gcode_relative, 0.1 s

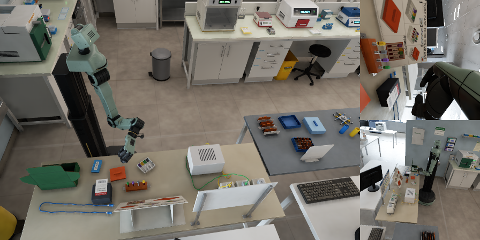R 218 -443 236, -72 -35 -60, 28 -94 21, 12, tips 22 34 128, 23 79 131, 8 53 90, -13 48 79. Base. Camera 484 -1272 1571, 9 65 -75, 100 -7 6

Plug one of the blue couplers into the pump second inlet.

G91 G1 X-5.3 Y-19.7 Z-6.3 A2.5 B-3.0 C0.8 S11.2
M100 (thumb) -0.8 -0.9 1.0
M100 (index) 0.0 0.7 1.0
M100 (middle) 1.0 0.0 1.0
